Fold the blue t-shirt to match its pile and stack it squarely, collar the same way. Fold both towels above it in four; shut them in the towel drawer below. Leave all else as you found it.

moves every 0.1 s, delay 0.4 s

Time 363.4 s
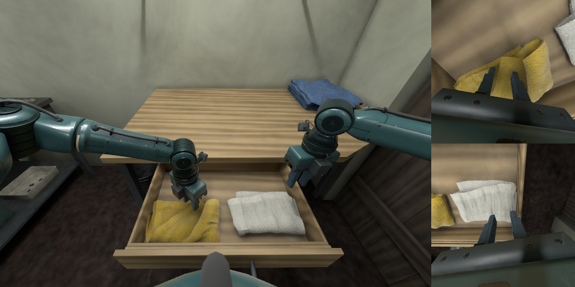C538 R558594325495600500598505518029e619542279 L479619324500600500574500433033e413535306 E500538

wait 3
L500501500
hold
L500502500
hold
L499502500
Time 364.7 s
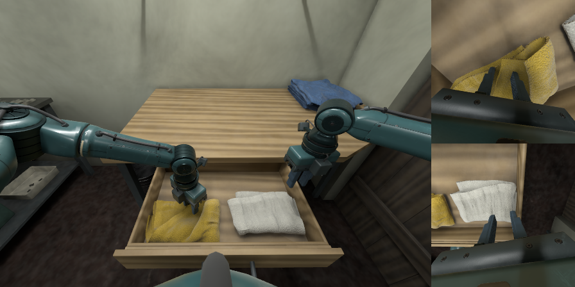C538 R558594325495600500598505518029e619542279 L479623324500600500574500433033e413537306 E500538

L500501500
hold
hold
L500501500
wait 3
L500501500
hold
L500502500
L500501499500500500495
L501501499
L501501499500500500495
L501501499
L501501498500500500495
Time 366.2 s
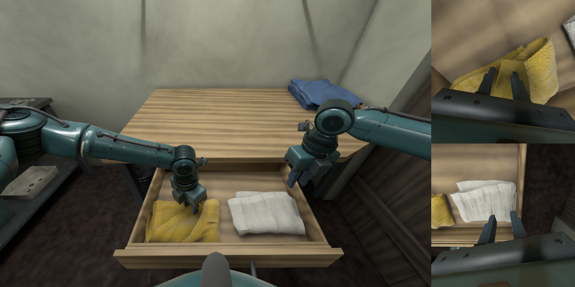C538 R558594325495600500598505518029e619542279 L479624324500600500574500433033e413537306 E500538

L502501498
L502501498500500500496
L502501498
L502501498500500500496
L502501498
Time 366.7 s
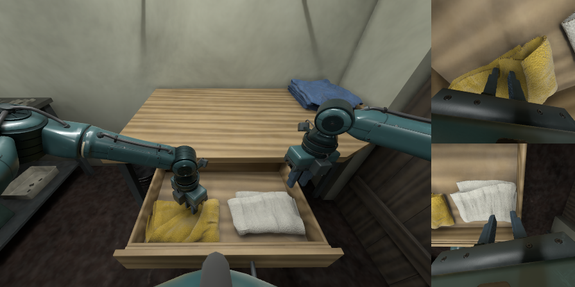C538 R558594325495600500598505518029e619542279 L480624323500600500574500432020e414537306 E500538

L502501498500500500497
L502501498
L502501498500500500495
L503501498
hold
